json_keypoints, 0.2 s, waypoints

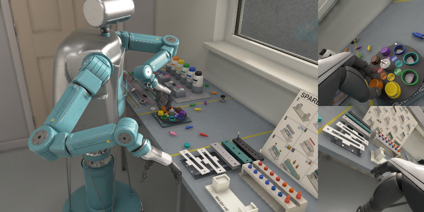R 320 -495 59, 0 0 -100, 100 0 0, 96, tips 15 -12 123, 23 106 124, 6 106 125. L 346 69 46, 0 0 -100, -91 -42 0, 18, tips 15 -30 124, 24 -62 125, 6 -63 125. Base. Camera 302 -1274 725, 1 89 -45, 100 -1 1
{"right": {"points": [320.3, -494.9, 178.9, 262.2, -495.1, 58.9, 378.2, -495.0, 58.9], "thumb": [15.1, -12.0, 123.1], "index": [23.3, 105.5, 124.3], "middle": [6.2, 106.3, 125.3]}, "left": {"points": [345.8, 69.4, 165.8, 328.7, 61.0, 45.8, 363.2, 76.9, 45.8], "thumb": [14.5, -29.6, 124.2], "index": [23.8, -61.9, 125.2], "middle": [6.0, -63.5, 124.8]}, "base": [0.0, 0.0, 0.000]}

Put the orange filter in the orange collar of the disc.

{"right": {"points": [320.8, -494.8, 178.4, 262.8, -495.0, 58.4, 378.8, -494.9, 58.4]}, "left": {"points": [346.3, 68.7, 161.8, 327.8, 59.6, 41.8, 364.2, 78.2, 41.8], "thumb": [14.3, -27.6, 124.2], "index": [23.8, -62.9, 125.2], "middle": [6.0, -64.6, 124.9]}, "base": [-0.2, 0.6, 0.000]}
